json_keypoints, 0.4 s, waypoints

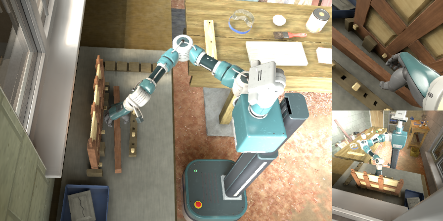R 618 -105 94, 0 -1 -100, 98 18 -1, 54, tips 15 12 124, 21 81 126, 4 82 126, -13 82 122, -27 83 109. Base. Camera 559 686 1615, -10 -49 -86, -99 3 10
{"arm": {"points": [618.8, -104.2, 214.4, 581.8, -112.2, 94.6, 654.9, -98.5, 94.2], "thumb": [15.1, 12.1, 124.4], "index": [21.2, 81.3, 125.9], "middle": [3.8, 81.8, 125.7], "ring": [-12.7, 82.0, 121.5], "little": [-27.4, 83.5, 109.3]}, "base": [0.0, 0.0, 0.000]}

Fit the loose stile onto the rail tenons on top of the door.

{"arm": {"points": [621.5, -104.2, 180.1, 589.9, -110.7, 60.2, 652.1, -99.0, 59.9], "thumb": [15.1, 18.1, 124.4], "index": [21.2, 74.5, 125.9], "middle": [3.8, 74.4, 125.8], "ring": [-12.7, 75.5, 121.5], "little": [-27.3, 78.5, 109.3]}}
